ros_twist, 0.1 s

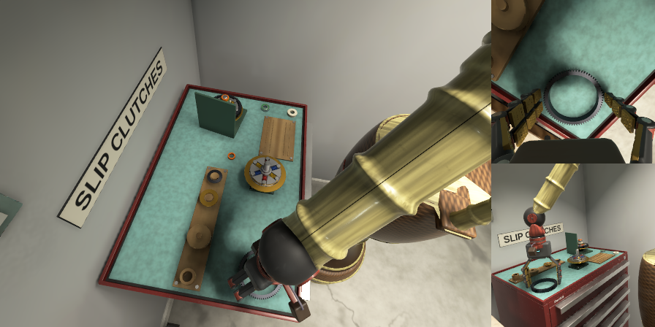R 394 459 15, 0 0 -100, -64 -77 0, 118. Camera 452 542 609, 11 -51 -85, -94 -33 8

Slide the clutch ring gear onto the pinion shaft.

twist: {linear: {x: 0.001, y: -0.003, z: 0.000}, angular: {x: 0.00, y: 0.00, z: 0.00}}
gripper: {position: 0.097}
